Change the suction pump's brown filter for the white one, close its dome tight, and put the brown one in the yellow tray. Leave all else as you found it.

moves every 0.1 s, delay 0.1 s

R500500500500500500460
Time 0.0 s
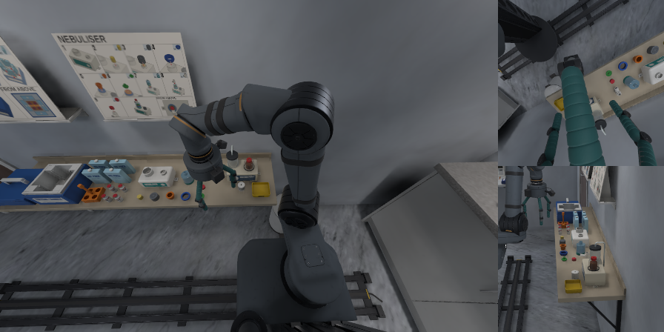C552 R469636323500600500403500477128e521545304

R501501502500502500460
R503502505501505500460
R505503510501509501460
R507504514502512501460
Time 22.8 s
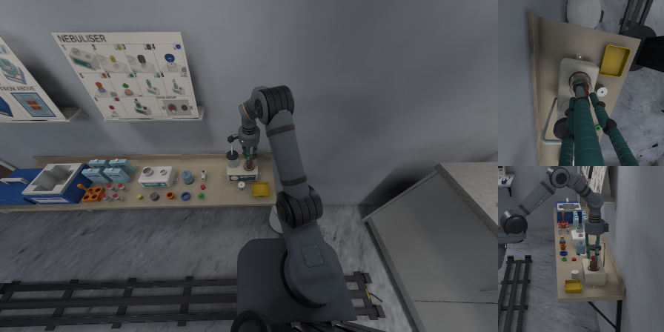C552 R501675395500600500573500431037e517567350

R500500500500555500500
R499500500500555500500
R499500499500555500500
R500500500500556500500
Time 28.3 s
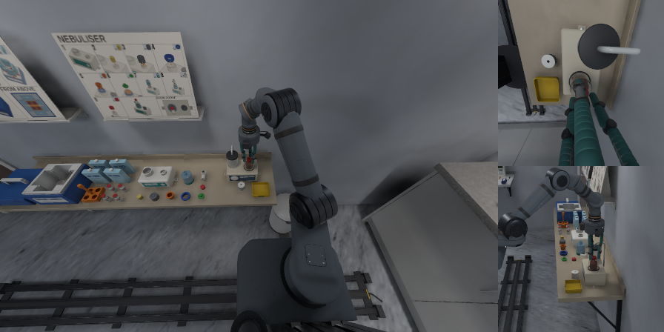C552 R501674395500600500435500576037e521569350

R500500500500556500500
R500500500500556500500
R500500500500555500500
R500500500500555500500
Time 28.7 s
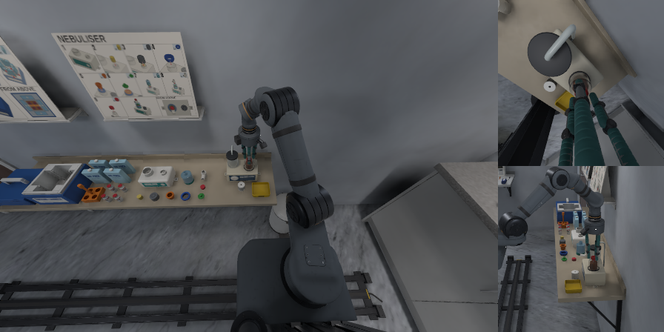C552 R501674395500600500513500599037e520568350

R500501500500555500500
R500501500500555500500
R500500500500555500500
R500500500500556500500
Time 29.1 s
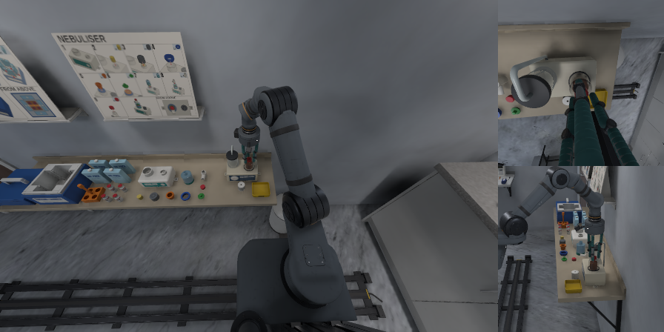C552 R501675395500600500582500557037e518568350

R500500500500556500500
R500500500501555500500
R500500500501555500500
R500500499500555500500
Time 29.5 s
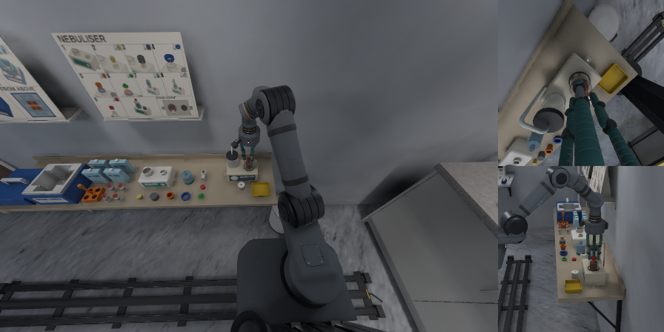C552 R501675395500600500597500477037e517567350

R500500500500555500500
R500500500500555500500
R500500500500555500500
R500500500500555500500
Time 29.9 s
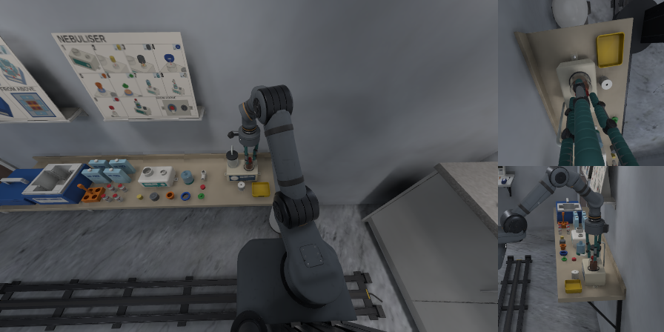C552 R501675395500600500549500413037e515567349

R500500500500555499500
R500501500500555499500
R500501500500555500500
R500500500500555500500
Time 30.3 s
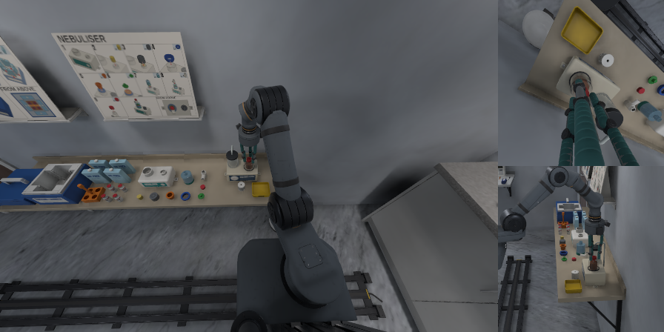C552 R501675395500600500468500405037e513567349

R500500500500555500500
R500500500500551500485
R500500500500526499500
R500500500500495499500
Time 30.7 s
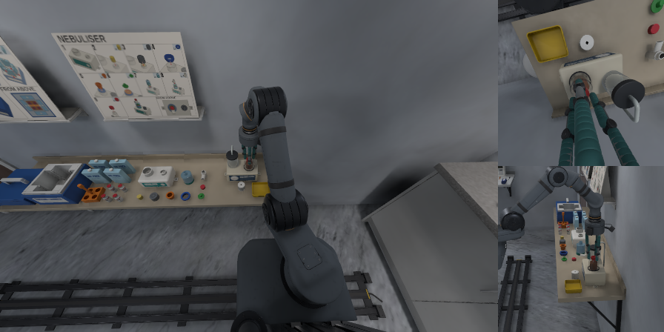C552 R501675395499600500409499458036e512567348

R500500499500469500500
R501500500500452500500
R501500500500445500500
R501500500500444500492
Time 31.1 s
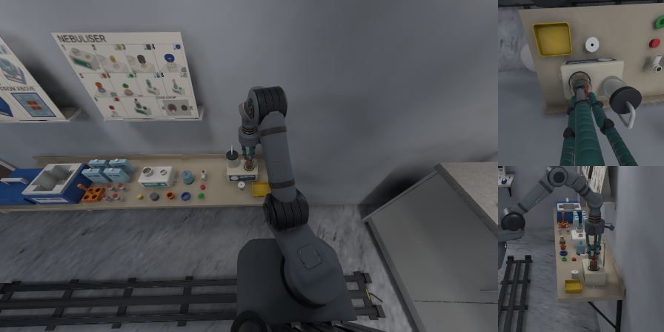C552 R501675395500600500430500429028e512567348

R501500500500444500500
R501500500500445500500
R501500500500445500500
R501500500500444500500
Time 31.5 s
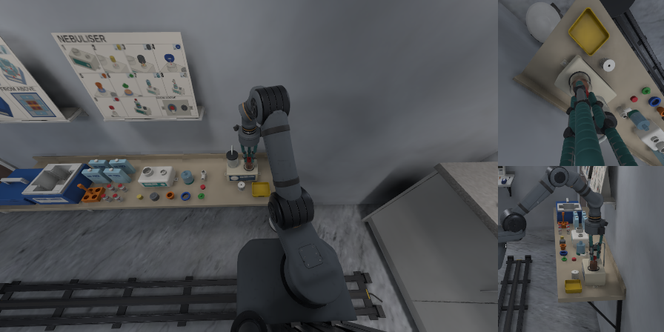C552 R501675395500600500505500400028e514567349

R501500500500445500500
R501500500500445500500
R501500500500444500500
R500500500500444500500
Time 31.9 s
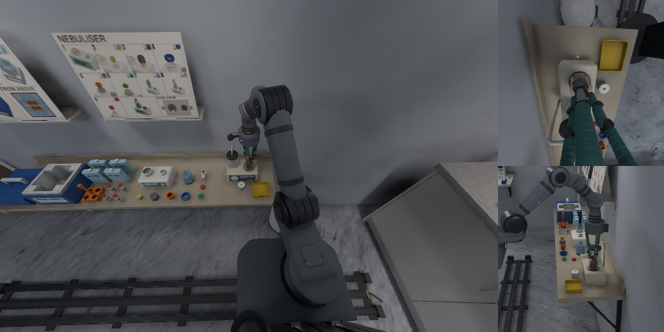C552 R501675395500600500578500437028e516567349

R500500500500445500500
R500500500500445500500
R501500500500445500500
R501500500500445500500
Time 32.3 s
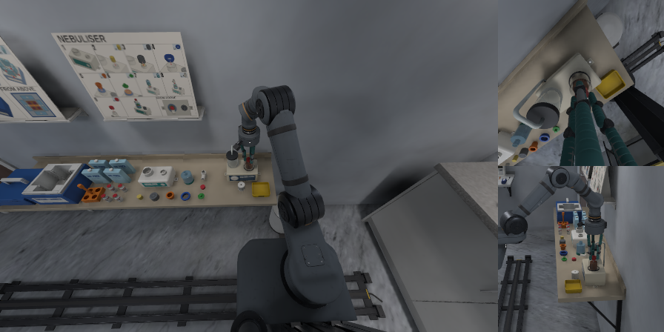C552 R501675395500600500599500516028e517567350

R500500500500445500500
R500500500500445500500
R500500500500445500500
R500500500500444500500
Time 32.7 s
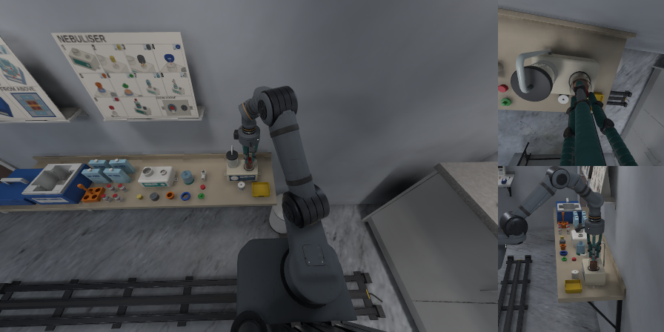C552 R501675395500600500555500583028e519568350

R500500500500445500500
R500500500500445500500
R500500500500445500500
R500499500500444500500
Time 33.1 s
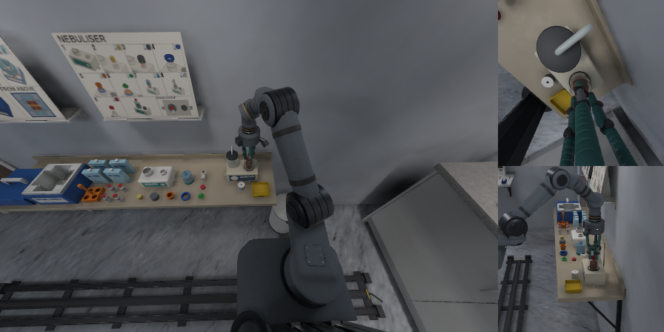C552 R501675395500600500475500597028e520569350

R500499500500444500500
R500498500500445500500
R500498500500445500500
R501497500500449500500
